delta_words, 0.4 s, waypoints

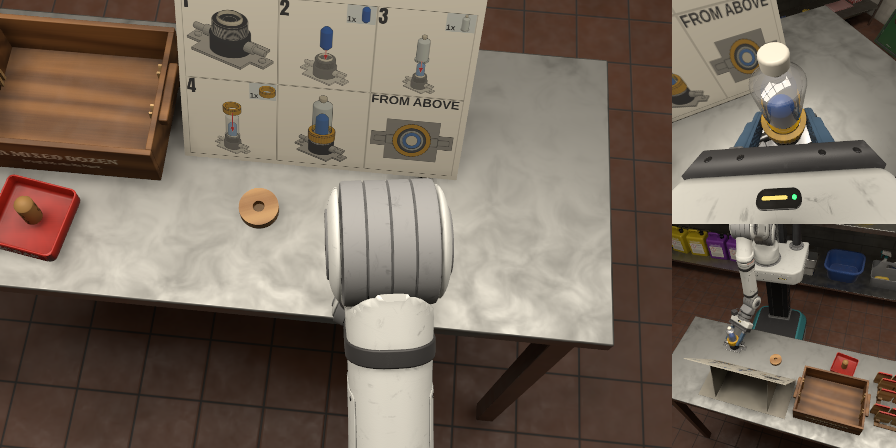R 119 1138 452, 34 62 70, 90 -1 -43, 58. Camera 1192, 0 93 37, 100 0 0

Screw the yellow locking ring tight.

R right 2 down 1 cw 36 tipright 1 close 5
